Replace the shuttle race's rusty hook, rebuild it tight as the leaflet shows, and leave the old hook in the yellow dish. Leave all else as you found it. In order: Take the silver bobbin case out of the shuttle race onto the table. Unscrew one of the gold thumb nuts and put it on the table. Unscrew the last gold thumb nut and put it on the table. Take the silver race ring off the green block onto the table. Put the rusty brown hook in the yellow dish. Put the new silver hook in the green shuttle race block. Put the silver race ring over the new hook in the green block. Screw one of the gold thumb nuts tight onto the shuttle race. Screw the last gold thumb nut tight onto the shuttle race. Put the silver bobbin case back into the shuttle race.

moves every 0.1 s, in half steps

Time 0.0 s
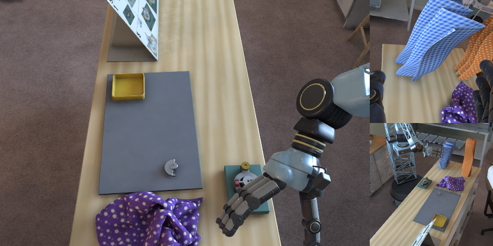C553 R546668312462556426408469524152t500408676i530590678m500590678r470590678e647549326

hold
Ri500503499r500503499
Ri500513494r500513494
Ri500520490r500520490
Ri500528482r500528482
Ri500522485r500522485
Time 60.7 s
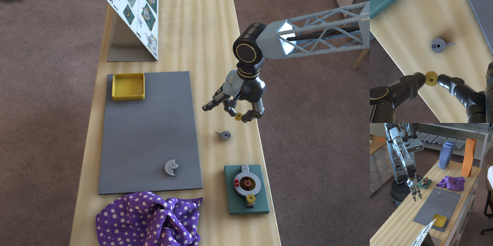C553 R549718429501600500418501558018t500478675i530603674m500520678r470598676e628590369

R499562514503514501500e488536519
R498550501503502501500
R502534499
R501514497
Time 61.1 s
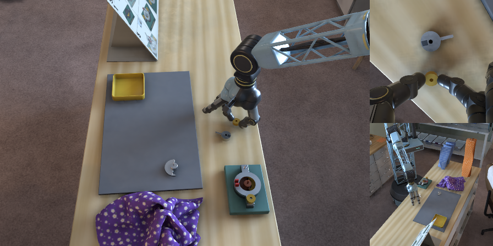C553 R549729431501600500423500563018t500478675i530603674m500520678r470598676e626596372

hold
R500500500
hold
Rt500506498i500504498m500489497
Rt500502499i500501499m500496499
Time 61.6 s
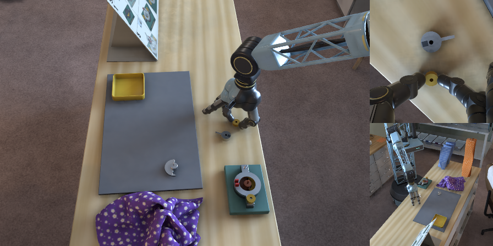C553 R549729431501600501422500563019t500478675i530603673m500520678r470598676e626597372

Rt500499500i500499500m500501500
Ri500499501
Rt500499500m500501500
Rt500499500
Rt500496500i500502499m500503500r500503498
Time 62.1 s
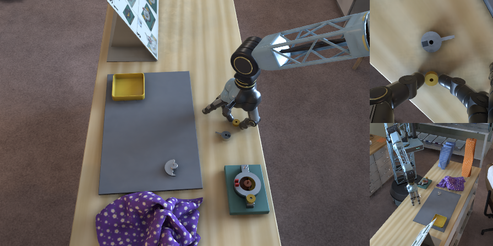C553 R549729431501600501422500563022t500476675i530604673m500522678r470598676e626596372

Rt500492500i500508494m500507500r500511494
Rt500491500i500514490m500508500r500515491
Ri500511492m500505500r500516490
Rt500497500r500512491
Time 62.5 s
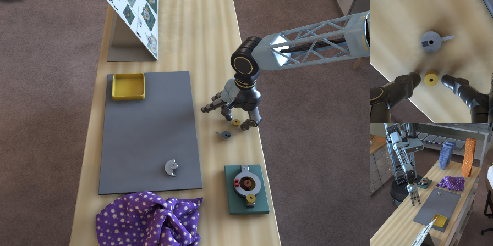C553 R549729431501600501422500563036t500469676i530612668m500528678r470611668e626596372

Rt500501500i500512490m500501500r500510492
Ri500510491m500497500r500508493
Rt500505499i500506495m500492498r500506495
Rt500508498i500499501m500487496r500500499
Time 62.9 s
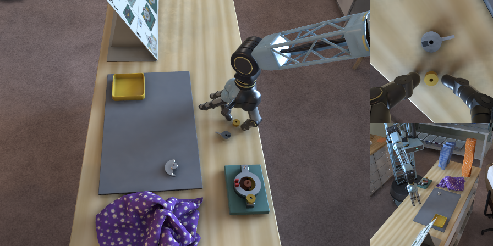C553 R549729431501600501422500563034t500469675i530619662m500526678r470619662e626596372

Rt500500501i500503497m500502500r500505496
R500496500t500498501i500505496
R500478500i500505496r500510492
R501454497m500504501r500505496
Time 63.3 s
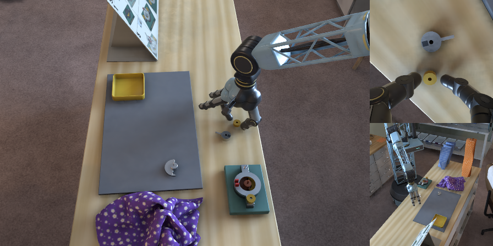C553 R549728431501600501422500563033t500470676i530620661m500527677r470622660e626596371

R501436490500502500500i500505496r500503497
R501430477500504500500r500501499
R501440444500508500500
R503456411497514499500i500502498
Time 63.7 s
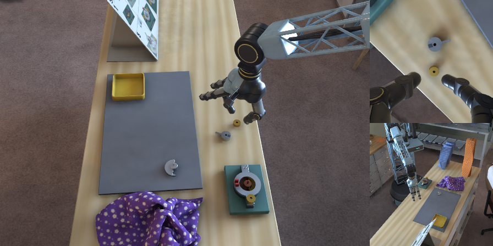C553 R550714425500600501424499566035t500470676i530623659m500528678r470625657e629585365

R504474390499518498500
R504486381500520500500e503440441
R504492374500520500500
R505492375497520499500
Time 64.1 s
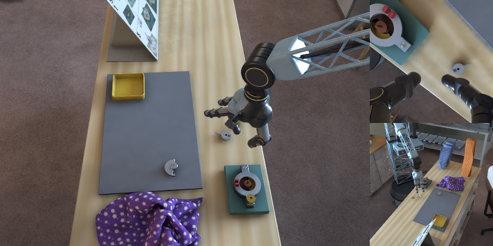C553 R550710399500600502435499576035t500470676i530623659m500528678r470625657e629571351

R503494374497520499500
R505494375499520498500
R506494377499518498500
R503496383497516499500
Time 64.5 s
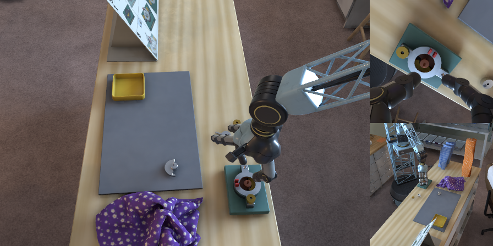C553 R551709372500600501447499585035t500470676i530623659m500528678r470625657e628562336

R504508413497514499500
R502520443499510498500
R500518472
hold
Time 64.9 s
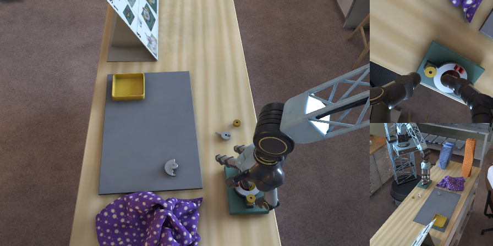C553 R551712358501600501453499589035t500470676i530623659m500528678r470625657e626559329

hold
hold
R500510500
R500520500e494510515
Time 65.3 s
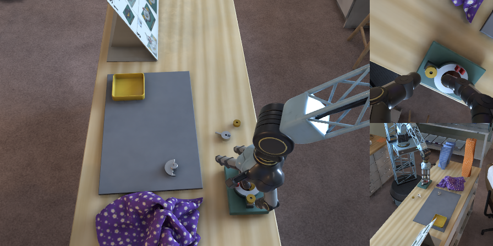C553 R551712358501600501453500588035t500470676i530623659m500528678r470625657e625560329

R500524500
R500522500
R500516500
R500512500
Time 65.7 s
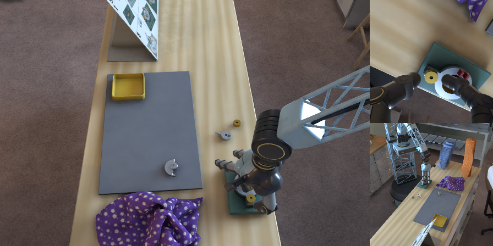C553 R551717358501600501453500588035t500470676i530623659m500528678r470625657e623562332

hold
hold
hold
Rt500503500i500502498m500497500
Rt500505500m500496500
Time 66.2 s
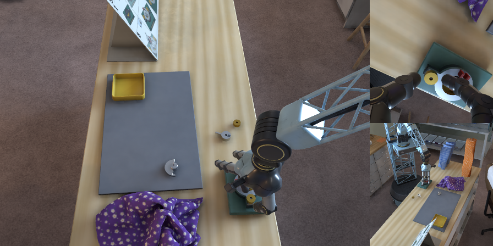C553 R551718358501600501453500588034t500470676i530623659m500528678r470625657e623562332

hold
Rt500505500m500496500
Rt500505500m500496500
Rt500505500m500496500
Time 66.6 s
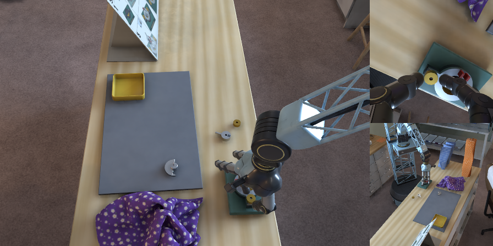C553 R551718358501600501453500588024t500476676i530622659m500523678r470625657e623562332

Rt500505500m500496500
Rt500499500m500496500
Rt500501500m500499500
Rt500504498i500501499m500495498r500498502
Rt500508497i500498502m500491496r500493506
Rt500510496i500493505m500488495
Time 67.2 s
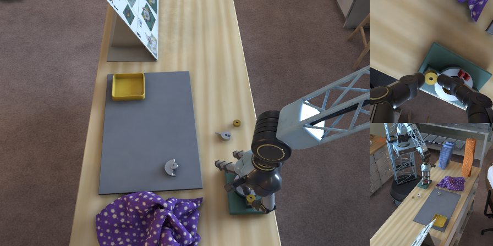C553 R551718358501600501453500588019t500478676i530621660m500520677r470623659e623562332

Rt500509497i500491507m500489496r500493506
Ri500492506r500492506
R500500500501488502500i500496503r500492506
R500500500501466502500i500499501r500492506
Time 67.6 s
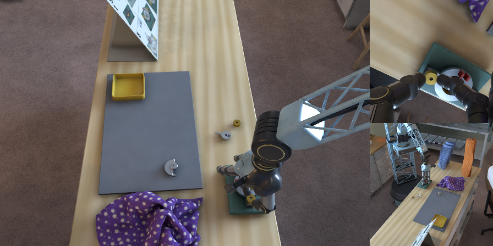C553 R551718358500600501450499587018t500478675i530609670m500519677r470613666e623562332

R500500500498438501500r500492505
R501500502499416498500
R501500502500404500500
R500500500500400500500i500499500m500489496r500495502
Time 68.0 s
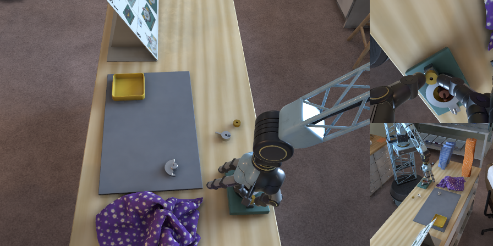C553 R551718358500600501410500545017t500479675i530609670m500519677r470605671e627564339

R500500500500398500500r500494503e528518549
R500500500500400500500i500498501r500494503
R500500500500404500500i500495503r500494503
R500500500500404500500i500493504m500488496r500495502
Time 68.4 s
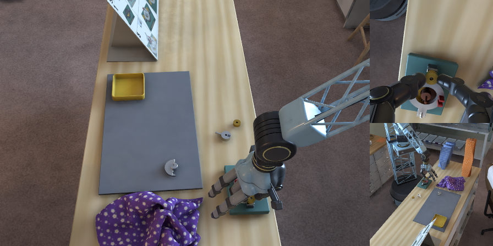C553 R551718358500600501404500471017t500479675i530606671m500520677r470599674e633568348

R502500499499404498500
R502502499499404498500
R500500500498404501500i500497501r500499501e526528550
R502500499498404501500
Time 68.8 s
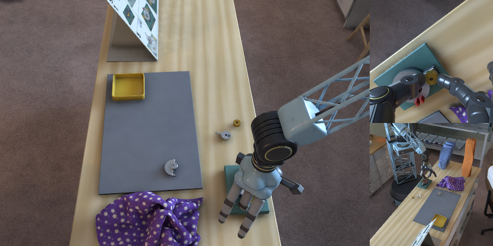C553 R551718358500600501449501414017t500479675i530600674m500519677r470595676e638573358

R503502501500406500500i500497501
R503502501500408500500i500496501r500499500e524534542
R503502501500408500500
R503502501500408500500
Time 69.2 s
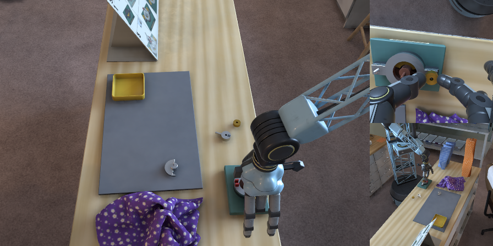C553 R551718358500600501518501402017t500479675i530595676m500520677r470594677e643579367

R503502501500408500500e518536540
R503502501500410500500
R503502501500414500500
R503502501500424500500e515534531
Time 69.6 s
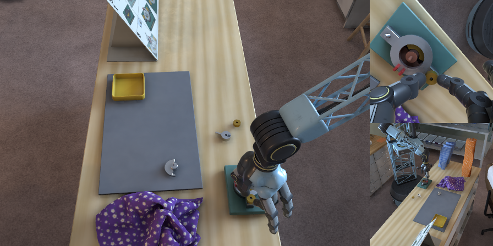C553 R551717358500600501576501435017t500479675i530595676m500519677r470594676e647587375

R501502502500440500500
R502502503500466500500
hold
hold
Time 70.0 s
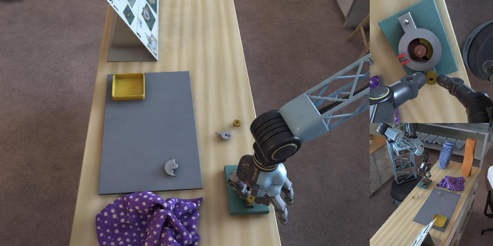C553 R551718358499600500592501460017t500479675i530595676m500519677r470594676e649590378

Rt500506498m500491497
R503502501t500502499m500496499
Rt500499500m500501500
hold
R501502502m500501500
Rt500499500m500501500
Rt500497500i500502499m500503500r500502499
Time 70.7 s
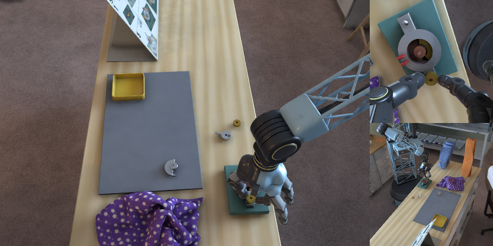C553 R551718358499600501591501460020t500477675i530595676m500521678r470594676e649590378

Rt500494500i500510495m500506500r500510495
Rt500494500i500519489m500505500r500519489
Rt500496500i500518490r500520488
R500500500500502500500i500514491r500519487
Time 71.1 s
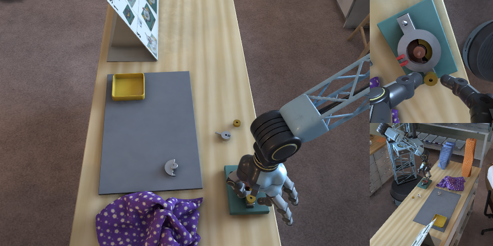C553 R551718358499600501591501459031t500472676i530610667m500526678r470610668e649590378

R500500500500520500500i500510493r500513490
R500500500500544500500i500510493r500508494e489486485
R499500498500566500500i500508494r500505496
R500500500500582500500i500505496
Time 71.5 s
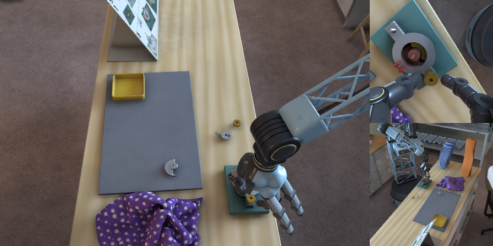C553 R551718358500600501580501440032t500471676i530621660m500526678r470623658e647587375

R500498500500588500500e483466466
R500498500499590498500
R500500500499592498500
R499498498500592500500e480468461
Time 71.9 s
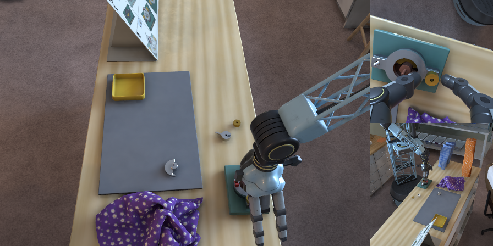C553 R551718358500600500524500403032t500471676i530624657m500526678r470624657e643579367

R502498499500592500500
R501500502500592500500
R498500501500592500500e477474460
R499500498500592500500
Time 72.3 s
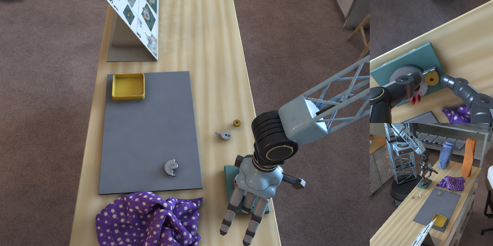C553 R551718358500600500448500415032t500471676i530624657m500526678r470624657e638573358

R502498499500594500500
R500498500500594500500e477478460
R500500500500596500500
R501500502500596500500
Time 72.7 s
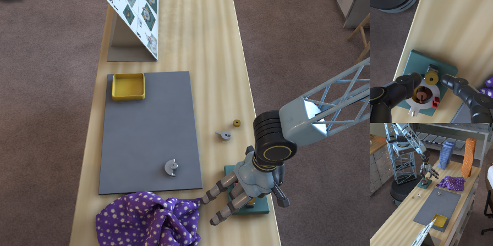C553 R551718358500600500404500471032t500471676i530624657m500526678r470624657e633568349

R500498500499596498500
R500498500500598500500e478486462
R500500500500600500500
R502500499500600500500
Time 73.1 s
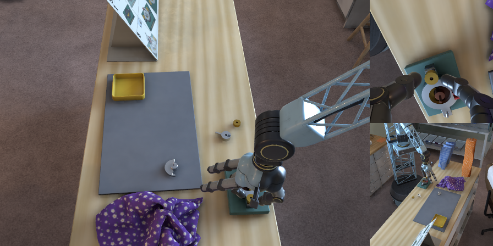C553 R551718358500600500411500545032t500471676i530624657m500526678r470624657e628564340

R500500500502594499500
R500500500502578499500
R500498500500554500500
R500498500500526500500
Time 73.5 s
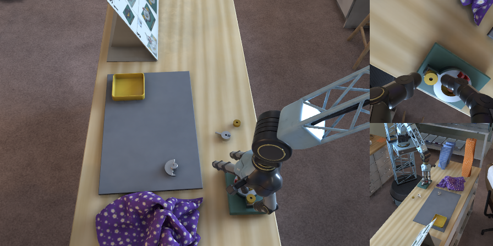C553 R551718358500600501448500585032t500471676i530624657m500526678r470624657e623562332

hold
R500500500500500500500
hold
Rt500502500m500498500
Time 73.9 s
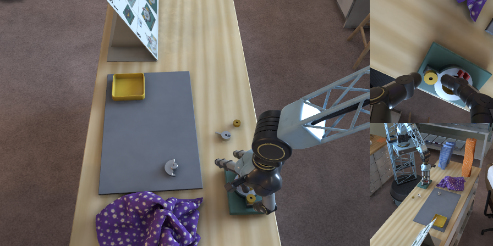C553 R551718358500600500454500589032t500471676i530624657m500526678r470624657e623562332

Rt500504500m500496500
hold
R500502500t500504500m500496500
Rt500504500m500496500
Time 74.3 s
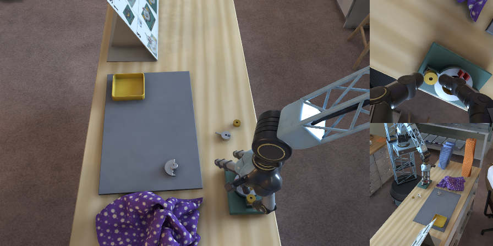C553 R551718358500600500454500589024t500475676i530624657m500522678r470624657e623562332

R500500500t500504500m500496500
Rt500499500m500496500
Rt500501500m500499500
R500500500t500504499i500498501m500495498r500498501
Rt500508497i500494505m500490496r500493506
Rt500509497i500493506m500488495r500493506
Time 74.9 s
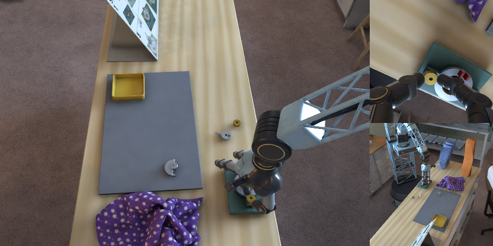C553 R551718358500600500454500589020t500477676i530622659m500520678r470622659e623562332

Ri500492506r500492506
R500498500500492500500i500492506m500488496r500492506
R500498500500472500500i500492506r500492506e510502517
R500500500500448500500i500492505r500492505
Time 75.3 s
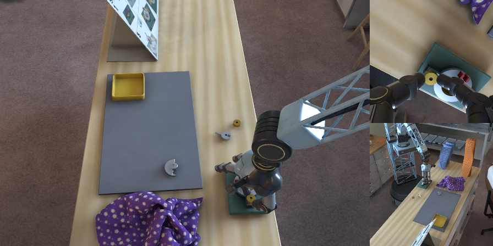C553 R551718358500600500445500584019t500477675i530613666m500519677r470613666e624562333

R500500500500422500500i500492505r500492505
R500498500500406500500i500492505r500492505
R502500499500400500500i500492505r500492505
R502500499500400500500i500492505r500492504e528516546
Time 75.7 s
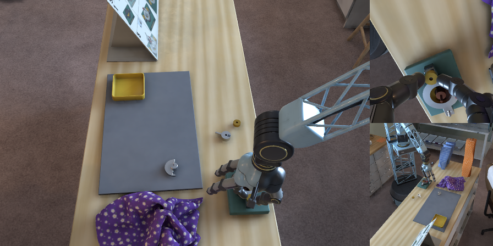C553 R551718358500600501405500532018t500478675i530604672m500519678r470603672e628564340

R502500499500402500500
R502500499498404501500r500495502
R502500499500404500500r500496502
R502500499500404500500
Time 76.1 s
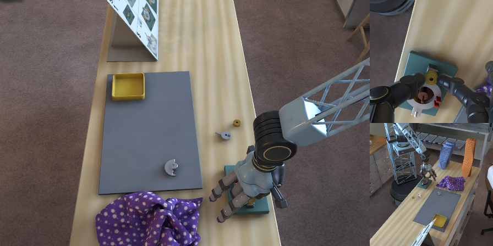C553 R551718358500600501405500468018t500478675i530598675m500520678r470597675e634568350

R502500499499404498500
R503500501499404498500e525528548
R503500501500406500500
R503500501500406500500
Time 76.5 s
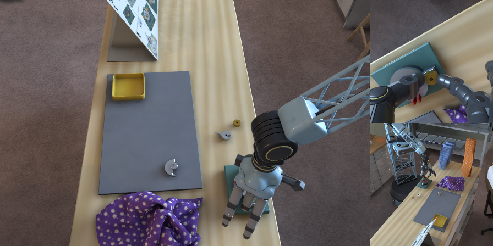C553 R551718358500600501459501409018t500478675i530598676m500520678r470594677e639574359

R503500501500408500500
R503502501500408500500e523534545
R503500501500408500500
R503502501500410500500
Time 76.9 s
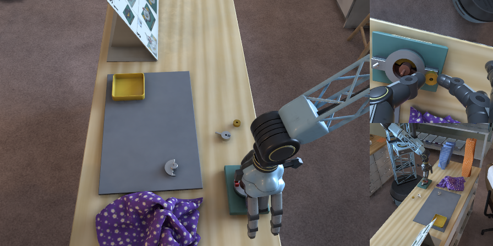C553 R551718358500600501528501404018t500478675i530598676m500520678r470594677e644581368

R503502501500410500500
R501500502500412500500e519540538
R501502502500422500500
R501502502500434500500
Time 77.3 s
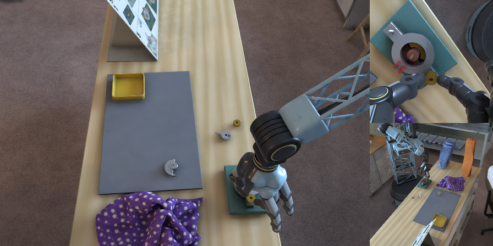C553 R551718358499600501577501436018t500478675i530598676m500519678r470594677e648588376

R501500502500458500500
R501502502499484498500
hold
hold
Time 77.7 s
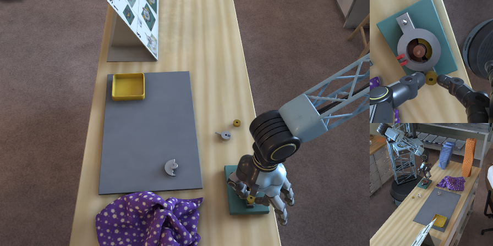C553 R551718358500600500591500458018t500478675i530598676m500519678r470594677e649591378

hold
Rt500503499m500494498
Rt500499500m500500501
Rm500501500
Rt500499500
Rt500499500m500501499
Rt500498500m500501500
Rt500495500m500505500
Rm500504500
